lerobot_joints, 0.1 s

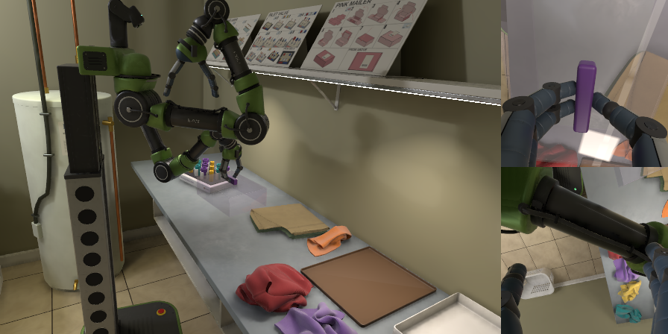R joints 29 79 128 20 115 -14, 233 -344 1480, 0 0 -100, 100 0 0, 126, tips 0 -75 146, 12 74 147, -12 74 147. L joints -45 22 116 -36 -111 -140, 455 -68 1083, -2 -1 -100, 96 28 -2, 12, tips 0 14 144, 12 -15 146, -12 -15 146. Torso joints 674. Base. Camera 45 -1362 1590, 34 88 -32, 94 -34 5
{"right_j1.pos": 28.7, "right_j2.pos": 79.2, "right_j3.pos": 128.4, "right_j4.pos": 19.9, "right_j5.pos": 114.7, "right_j6.pos": -14.1, "right_grip.pos": 100, "right_thumb_x.pos": 0.0, "right_thumb_y.pos": -74.9, "right_thumb_z.pos": 145.6, "right_index_x.pos": 11.5, "right_index_y.pos": 73.6, "right_index_z.pos": 146.7, "right_middle_x.pos": -11.5, "right_middle_y.pos": 73.6, "right_middle_z.pos": 146.7, "left_j1.pos": -44.7, "left_j2.pos": 21.7, "left_j3.pos": 116.0, "left_j4.pos": -36.1, "left_j5.pos": -111.4, "left_j6.pos": -140.0, "left_grip.pos": 9, "left_thumb_x.pos": 0.0, "left_thumb_y.pos": 14.0, "left_thumb_z.pos": 144.5, "left_index_x.pos": 11.5, "left_index_y.pos": -14.9, "left_index_z.pos": 146.2, "left_middle_x.pos": -11.5, "left_middle_y.pos": -14.8, "left_middle_z.pos": 146.1, "t1.pos": 673.9, "forward.pos": 0.0, "left.pos": 0.0, "turn_left.pos": 0.0}

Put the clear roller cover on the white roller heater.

{"right_j1.pos": 28.8, "right_j2.pos": 79.2, "right_j3.pos": 128.4, "right_j4.pos": 19.9, "right_j5.pos": 114.7, "right_j6.pos": -14.1, "right_grip.pos": 100, "right_thumb_x.pos": 0.0, "right_thumb_y.pos": -74.8, "right_thumb_z.pos": 145.6, "right_index_x.pos": 11.5, "right_index_y.pos": 73.6, "right_index_z.pos": 146.8, "right_middle_x.pos": -11.5, "right_middle_y.pos": 73.6, "right_middle_z.pos": 146.8, "left_j1.pos": -38.3, "left_j2.pos": 19.1, "left_j3.pos": 121.3, "left_j4.pos": -34.0, "left_j5.pos": -112.3, "left_j6.pos": -144.9, "left_grip.pos": 0, "left_thumb_x.pos": 0.0, "left_thumb_y.pos": -9.9, "left_thumb_z.pos": 132.5, "left_index_x.pos": 11.5, "left_index_y.pos": 4.2, "left_index_z.pos": 138.0, "left_middle_x.pos": -11.5, "left_middle_y.pos": 5.1, "left_middle_z.pos": 137.2, "t1.pos": 674.0, "forward.pos": 0.1, "left.pos": -0.2, "turn_left.pos": 0.0}
